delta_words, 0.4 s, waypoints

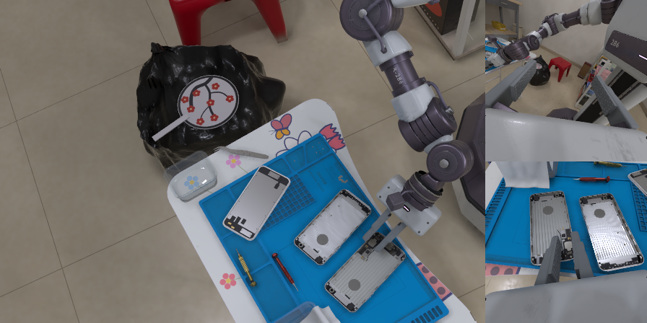R 61 1247 412, -65 61 -46, -69 -19 70, 20. L 540 991 456, -69 7 72, 72 -10 69, 104. Camera 1265, -13 89 44, 99 15 0

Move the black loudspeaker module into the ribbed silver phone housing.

R down 3 away 1 tipleft 1 L right 0 tipaway 0
